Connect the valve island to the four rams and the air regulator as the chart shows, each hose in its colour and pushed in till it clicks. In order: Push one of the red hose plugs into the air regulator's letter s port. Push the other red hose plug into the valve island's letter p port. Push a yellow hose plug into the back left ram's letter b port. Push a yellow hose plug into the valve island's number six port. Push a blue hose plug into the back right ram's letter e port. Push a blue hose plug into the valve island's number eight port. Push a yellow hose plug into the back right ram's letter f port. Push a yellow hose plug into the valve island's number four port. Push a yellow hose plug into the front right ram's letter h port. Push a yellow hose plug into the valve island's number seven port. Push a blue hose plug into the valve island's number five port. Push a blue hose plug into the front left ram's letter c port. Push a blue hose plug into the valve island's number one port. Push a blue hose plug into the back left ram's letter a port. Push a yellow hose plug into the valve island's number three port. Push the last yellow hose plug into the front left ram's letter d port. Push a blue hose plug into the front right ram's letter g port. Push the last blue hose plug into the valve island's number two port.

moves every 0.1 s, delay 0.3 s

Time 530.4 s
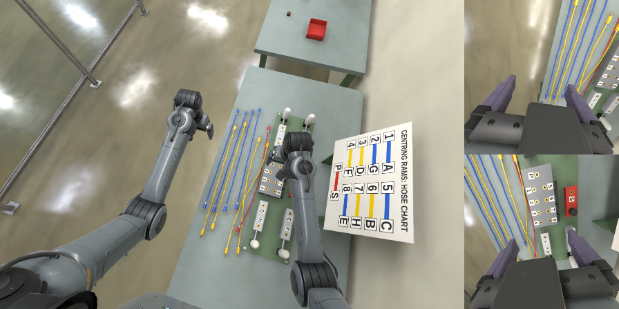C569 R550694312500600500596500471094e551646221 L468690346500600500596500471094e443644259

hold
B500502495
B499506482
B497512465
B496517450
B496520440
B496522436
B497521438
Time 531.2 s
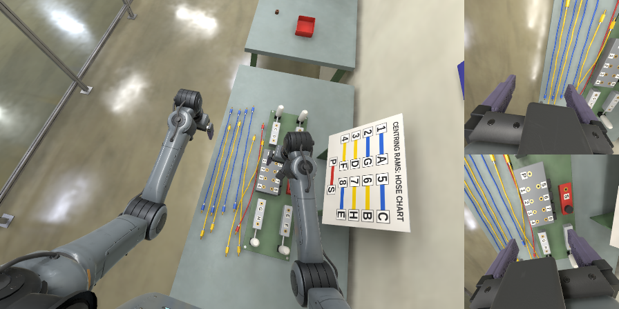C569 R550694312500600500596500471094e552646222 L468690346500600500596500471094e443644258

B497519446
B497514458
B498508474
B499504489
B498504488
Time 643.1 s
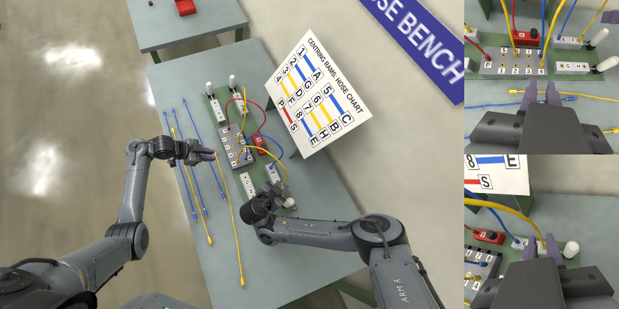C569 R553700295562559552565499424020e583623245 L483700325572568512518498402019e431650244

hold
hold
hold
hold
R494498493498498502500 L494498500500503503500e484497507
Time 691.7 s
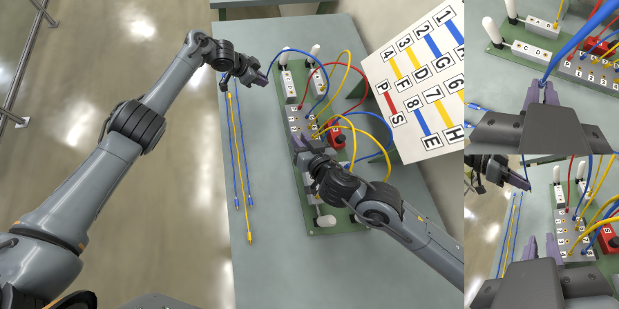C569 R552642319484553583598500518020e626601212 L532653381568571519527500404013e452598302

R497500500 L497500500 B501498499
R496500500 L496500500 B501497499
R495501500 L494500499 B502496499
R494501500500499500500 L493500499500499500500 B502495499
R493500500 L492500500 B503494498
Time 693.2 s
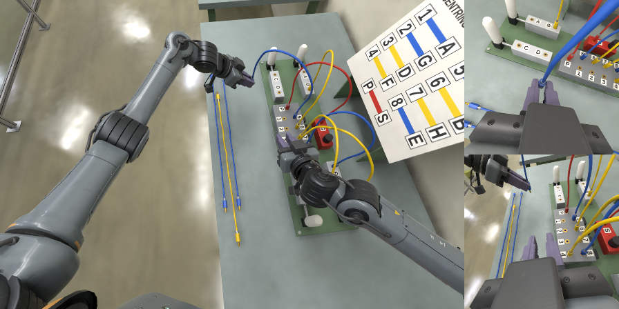C569 R539642319483553583598500520020e621605219 L518653380568571521529500404013e439606300

R481500500 L479499499 B507487495
R481500498500499500500 L479500497499499500500 B507486495
R480500499500499500500 L479500498 B507486495
R480500499500499500500 L478500498500499500500 B507486495
R480500498500499500500e490503512 L477500498 B507485495
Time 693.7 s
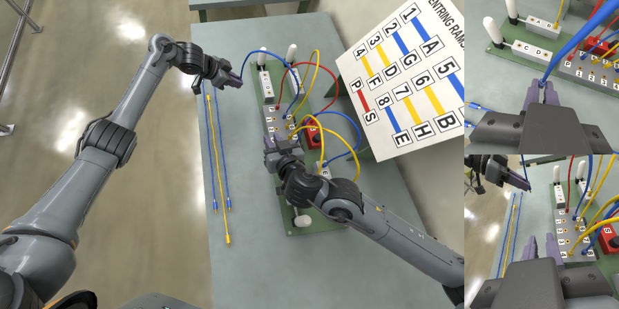C569 R529642318481553583598500522020e616609224 L507653379567571522531500405013e430610297

R479500498500499500500 L477500498500499500500 B507485495
R480500499500499500500 L478500497 B507485495
R479500498500499500500 L477500497500499500500 B507485495
R479500498500499500500 L476500497 B508485495
R479500498500498500500 L477500497500499500500 B508485494
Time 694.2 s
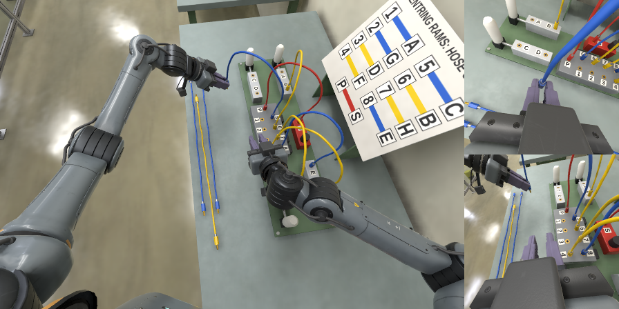C569 R518643317480553582597500524020e610612231 L495653378567571523533500405013e421613295

R479500499 L477500498 B507485494
R479500498 L477500497500499500500 B507485495
R479500497500499500500 L477500496 B507485495
R480500497e488499513 L478500497500499500500 B507485495
R481499498500499500500 L479500498500499500500 B507486495
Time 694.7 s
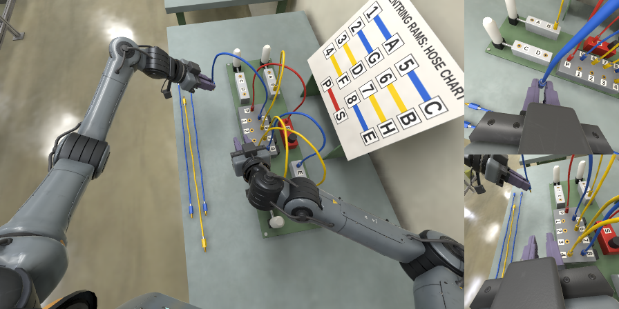C569 R507643316478553582597500526020e602615236 L482653376566571524534500406013e412615291

R482499498 L479500497500499500500 B507486496
R481500498500499500500 L479500497500499500500 B507487496
R482500498 L480501497 B506487495
R483500498500499500500 L482500497500499500500 B506487495
R484500497 L483500497 B506488496
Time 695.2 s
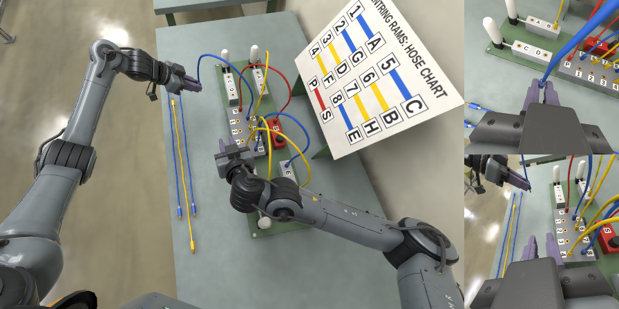C569 R496642315476553581596500528020e595616242 L470653375566571526536500407013e405616288

R485500498500499500500 L483500497 B506489496
R485500499 L483499498500499500500 B505490496
R486500498500499500500 L485500498 B505490497
R488500497 L486501497 B504491497
R489500498 L488500498 B504492497
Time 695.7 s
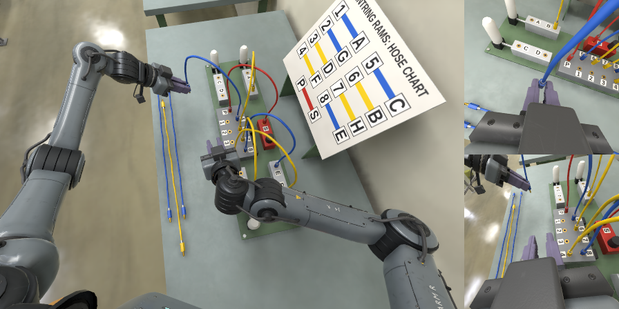C569 R487642314475553581596500529020e588617247 L460653373565571527538500407013e399615285

R489500499 L489499498500499500500 B504493497
R490500499500499500500 L490499498 B503493498
R492500499 L491500498 B503494498
R494500498 L493501498 B502495499
R495500499 L494500500 B502496499
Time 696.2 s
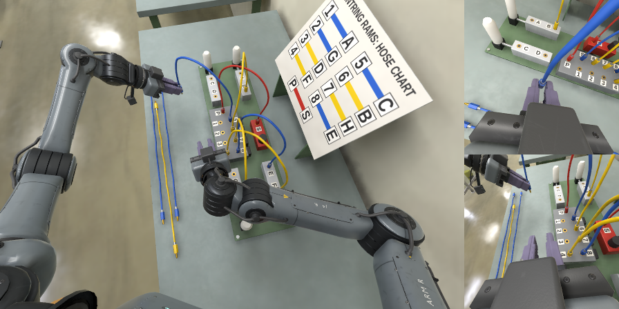C569 R480642313474553581595500530020e583617250 L453653372565571528539500408013e395615283

R495500500 L495499500 B501497499
R497500500 L497500499 B501498499
hold
L499500500
hold
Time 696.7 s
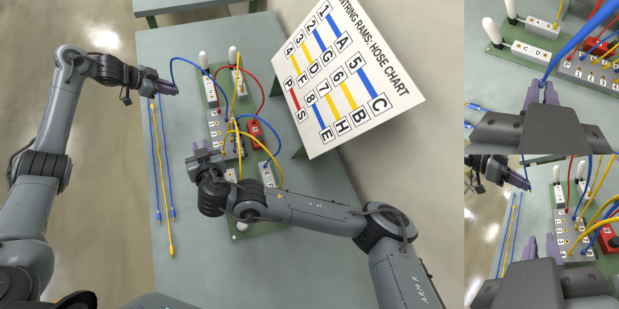C569 R477642312474553581595500531020e581617251 L450653371565571528539500408013e393615282

hold
hold
L506503509500497500500e502498503
L513505518500493500500e506497506
L520507526500490500500e514499510
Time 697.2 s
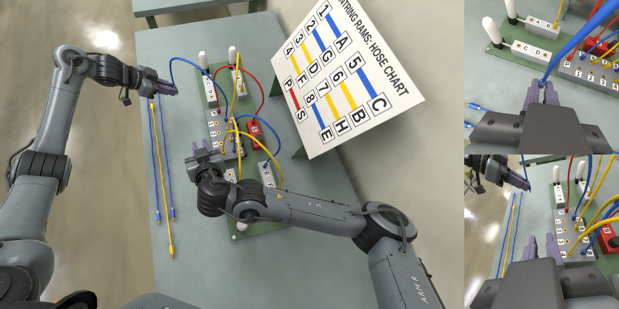C569 R477642312474553581595500531020e581617251 L449653371565571528539500408013e393615281

L523509531500488500500e522502513
L525509533500488500500
L524508534500488500500
L524509534500488500500
L524509533500488500500
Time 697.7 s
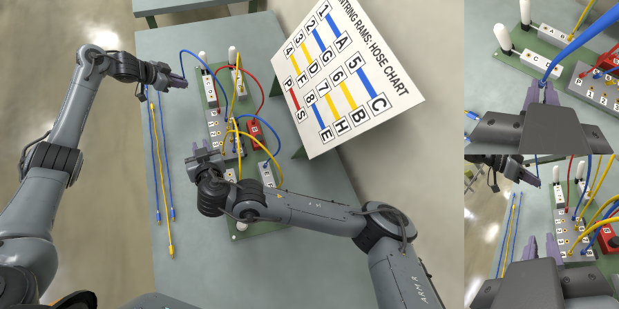C569 R477642312474553581595500531020e581617251 L458657384560571537553499415013e399614286

L522509528501491500500
L518509523
L512509517
L508507512500499500500
L505504506
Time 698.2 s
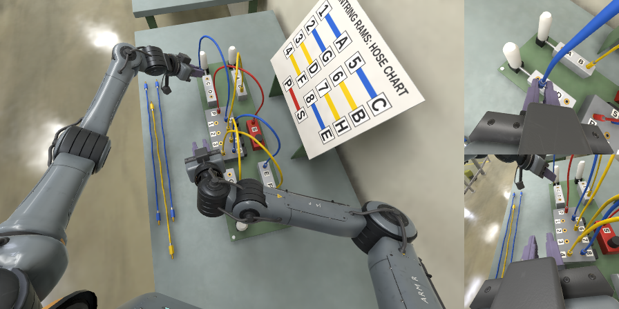C569 R477642312474553581595500531020e580617251 L471662401552571548568499426013e415612294

hold
L500501499
hold
hold
hold
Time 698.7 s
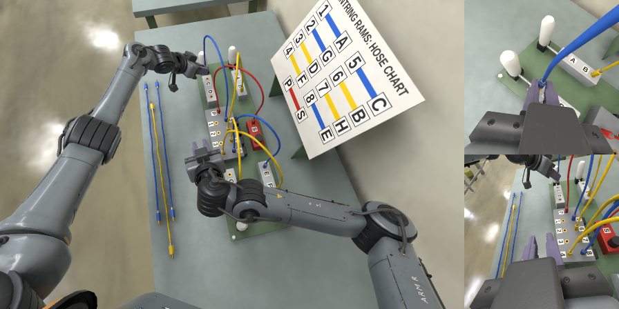C569 R477642312474553581595500531020e581617251 L474664405552570548568499427013e423607299

L500506500
L500511500
L500512500
L501509501
L501507501
L500505500
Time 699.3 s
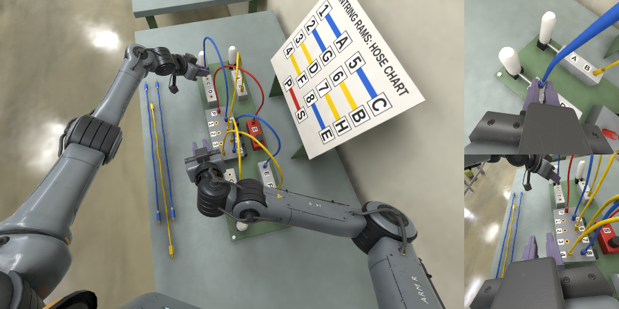C569 R477642312474553581595500531020e581617251 L474667405552571548568499427013e424607299

L500504500
L499505500
hold
L500501500
hold
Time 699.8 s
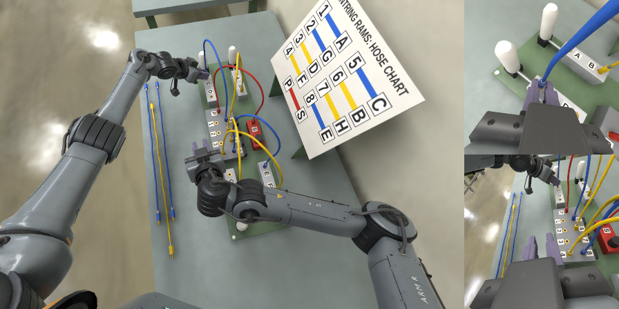C569 R477642312474553581595500531020e581617251 L474671405552571548568499427013e426607299

hold
L500504499
L499508499
L499510499
L499510498
L499510498
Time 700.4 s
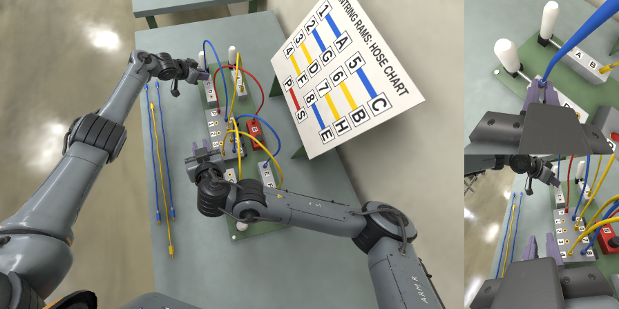C569 R477642312474553581595500531020e581617251 L474672405552570548568499427013e426606299

L498511498
L498511498
L499508498
L499504499
L500501499
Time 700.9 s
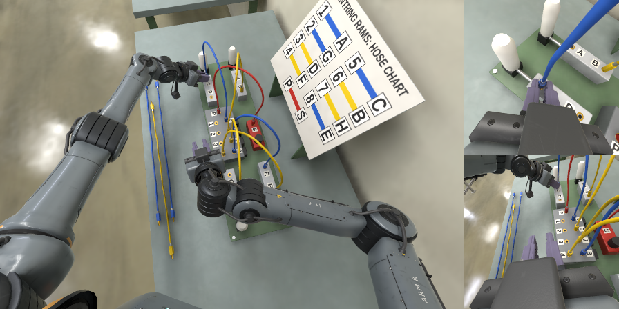C569 R477642312474553581595500531020e580617251 L474674405553569549568499427013e427606300

L500499499
L500499500
L500498500
hold
hold
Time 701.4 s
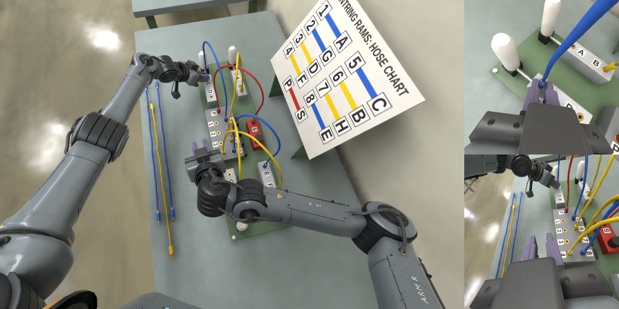C569 R477642312474553581595500531020e581617251 L474674405552570548569499427013e428606300

L500498500500500500515
L500498500500500500506
hold
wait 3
L497496497
L492486492
